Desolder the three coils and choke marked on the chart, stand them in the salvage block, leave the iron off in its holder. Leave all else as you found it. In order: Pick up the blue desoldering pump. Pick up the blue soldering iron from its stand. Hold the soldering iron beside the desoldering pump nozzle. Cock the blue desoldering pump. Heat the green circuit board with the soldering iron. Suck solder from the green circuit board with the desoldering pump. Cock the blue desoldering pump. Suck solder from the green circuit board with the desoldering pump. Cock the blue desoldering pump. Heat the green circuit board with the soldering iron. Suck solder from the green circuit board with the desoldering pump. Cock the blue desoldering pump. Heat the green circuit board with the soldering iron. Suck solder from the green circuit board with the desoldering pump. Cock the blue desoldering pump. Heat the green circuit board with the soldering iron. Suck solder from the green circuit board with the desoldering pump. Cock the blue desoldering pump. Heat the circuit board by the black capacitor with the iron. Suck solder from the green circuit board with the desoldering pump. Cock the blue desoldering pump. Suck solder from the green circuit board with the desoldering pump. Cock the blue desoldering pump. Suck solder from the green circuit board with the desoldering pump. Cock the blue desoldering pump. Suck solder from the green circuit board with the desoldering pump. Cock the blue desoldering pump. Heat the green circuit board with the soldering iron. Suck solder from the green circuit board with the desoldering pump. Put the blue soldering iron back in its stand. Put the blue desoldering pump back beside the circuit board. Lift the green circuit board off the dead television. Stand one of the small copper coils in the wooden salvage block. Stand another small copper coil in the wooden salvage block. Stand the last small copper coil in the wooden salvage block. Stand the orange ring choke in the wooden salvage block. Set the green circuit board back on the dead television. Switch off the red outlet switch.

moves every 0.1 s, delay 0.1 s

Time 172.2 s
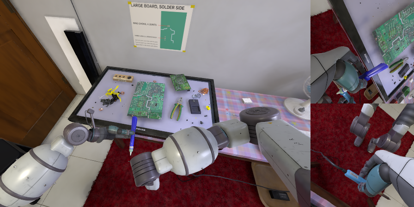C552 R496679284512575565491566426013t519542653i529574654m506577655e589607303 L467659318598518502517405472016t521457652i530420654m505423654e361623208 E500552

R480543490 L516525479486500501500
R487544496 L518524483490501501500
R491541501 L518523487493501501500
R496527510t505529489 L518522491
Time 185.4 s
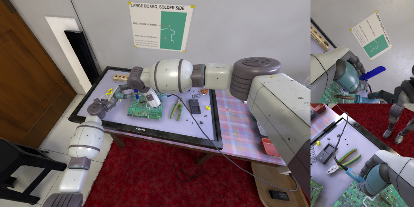C552 R503652382525570567527561426012t521542653i529575654m506575655e575567327 L465643386600497509509503400022t521462653i529417655m506422654e414649242 E500552

hold
hold
hold
hold
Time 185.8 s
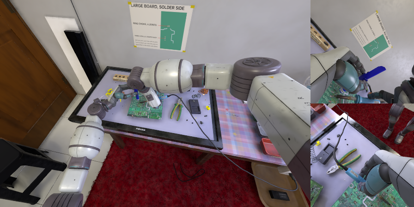C552 R503652382525570567527561426012t521542653i529575654m506575655e575567327 L465642386600497509509503400022t521462653i529417655m506422654e414649242 E500552

hold
hold
hold
hold
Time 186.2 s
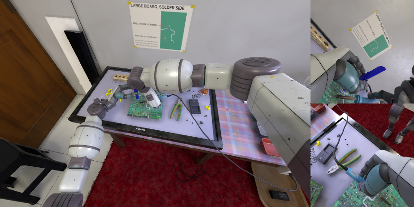C552 R503652382525570567527561426012t521542653i529575654m506575655e575567327 L465642386600497509509503400022t521462653i529417655m506422654e414649242 E500552

hold
L500501500
hold
hold
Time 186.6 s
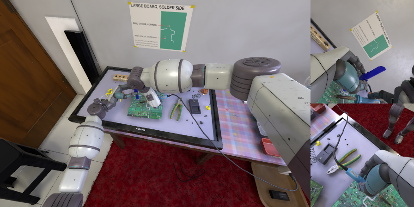C552 R503652382525570567527561426012t521542653i529575654m506575655e575567328 L465643386600497509509503400022t521462653i529417655m506422654e414649242 E500552

hold
Rt499529488
hold
hold
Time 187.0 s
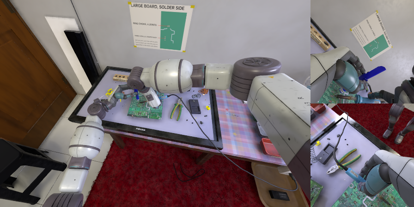C552 R503652382525570567527561426012t521542653i529575654m506575655e575567328 L465643386600497509509503400022t521462653i529417655m506422654e414649242 E500552

hold
hold
hold
hold
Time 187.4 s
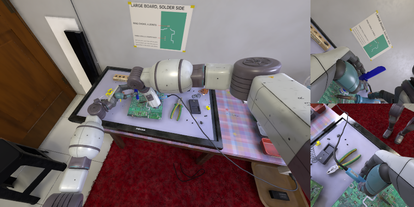C552 R503652382525570567527561426012t521542653i529575654m506575655e575567327 L465643386600497509509503400022t521462653i529417655m506422654e414649242 E500552

hold
hold
L500501500
hold
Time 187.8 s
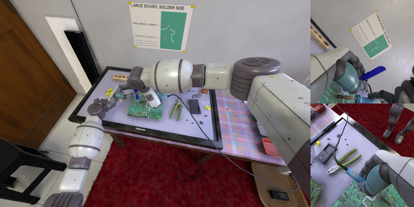C552 R503652382525570567527561426012t521542653i529575654m506575655e575567327 L465643386600497509509503400022t521462653i529417655m506422654e414649242 E500552

hold
hold
hold
R499500499
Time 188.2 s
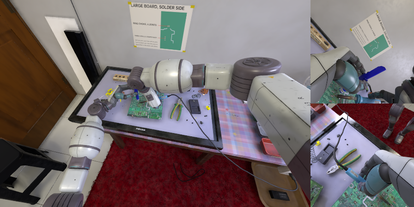C552 R503652382525570567527561426012t521542653i529575654m506575655e575567327 L465643386600497509509503400022t521462653i529417655m506422654e414649242 E500552

hold
hold
hold
R505498500t498529488e504495501 L499503500
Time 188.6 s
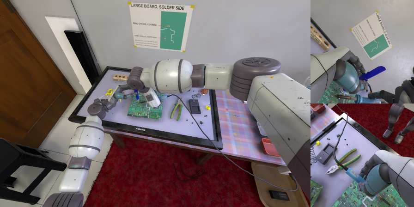C552 R503652382525570567527562426012t521542653i529575654m506575655e575567327 L465643386600497509509503400022t521462653i529417655m506422654e414649242 E500552

R508497500 L499506500
R508497501
hold
hold
